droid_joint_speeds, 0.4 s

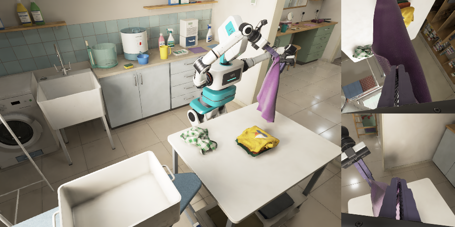R joints 141 33 -84 76 -49 75 3, 446 -21 547, 41 70 -58, 85 -52 -4, 6. L joints 135 70 -104 111 -32 56 -57, 419 127 364, 25 -86 -45, 94 10 33, 3. Torso joints 261. Base. Camera 1058 -1193 952, -68 45 -57, 57 82 -3

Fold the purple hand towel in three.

[0.02, 0.02, -0.06, 0.09, -0.16, 0.03, -0.54, 0.94, 0.16, -0.20, 0.07, -0.41, -0.26, 0.37, -0.09, 1.00, 0.000, 0.000, 0.000, 0.000]
